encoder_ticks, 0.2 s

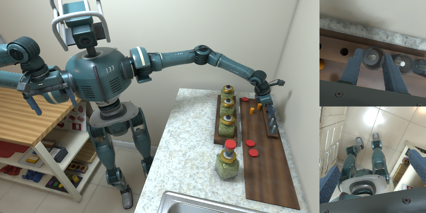R joints 143 41 -102 111 -45 98 -111, 321 -146 396, 0 0 -100, 0 -100 0, 110. L joints 76 88 -94 55 -93 49 28, 358 804 85, 26 40 -88, 84 -55 0, 33. Torso joints 492. Base. Camera 937 92 761, -77 16 -61, 29 95 -11
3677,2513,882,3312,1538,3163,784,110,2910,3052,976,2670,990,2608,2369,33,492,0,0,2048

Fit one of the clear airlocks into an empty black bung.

3677,2514,882,3312,1538,3163,785,110,2954,3103,1031,2754,917,2695,2402,22,492,0,0,2048
